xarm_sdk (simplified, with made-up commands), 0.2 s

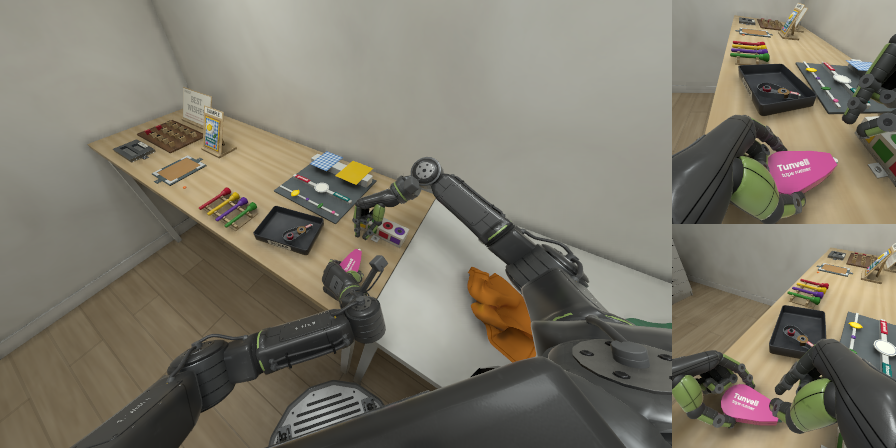R 466 -192 910, -38 35 -85, 67 74 1, 0, tips 15 35 124, 16 56 127, 6 44 69, -10 41 61, -22 40 55. L 414 -142 833, 51 -48 -71, -70 -72 -2, 31, tips 16 -15 124, 16 -78 126, 6 -45 62, -10 -43 56, -22 -41 51. Base. Camera 99 -23 1397, 64 -17 -75, -26 -97 0
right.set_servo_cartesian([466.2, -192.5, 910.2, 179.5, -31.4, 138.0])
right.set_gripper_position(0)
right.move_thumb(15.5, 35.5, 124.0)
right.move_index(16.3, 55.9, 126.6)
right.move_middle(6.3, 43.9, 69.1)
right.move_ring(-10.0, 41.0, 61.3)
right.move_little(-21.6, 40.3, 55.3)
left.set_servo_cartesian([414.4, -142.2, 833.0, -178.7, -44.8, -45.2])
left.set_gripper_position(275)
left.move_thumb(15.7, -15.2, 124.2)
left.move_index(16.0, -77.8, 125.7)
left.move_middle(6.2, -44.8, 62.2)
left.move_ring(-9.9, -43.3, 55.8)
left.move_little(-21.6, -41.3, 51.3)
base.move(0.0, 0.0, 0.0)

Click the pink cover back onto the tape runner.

right.set_servo_cartesian([470.6, -192.3, 913.9, 179.5, -31.5, 138.1])
right.set_gripper_position(383)
right.move_thumb(15.5, 5.5, 124.0)
right.move_index(15.3, 88.9, 125.6)
right.move_middle(6.3, 44.2, 73.2)
right.move_ring(-10.0, 39.6, 64.4)
right.move_little(-21.4, 40.3, 57.6)
left.set_servo_cartesian([415.4, -143.2, 823.0, -178.6, -45.8, -45.2])
left.set_gripper_position(144)
left.move_thumb(17.2, -38.9, 119.2)
left.move_index(18.1, -53.1, 120.4)
left.move_ring(-10.0, -43.6, 55.6)
left.move_little(-21.2, -41.3, 51.3)
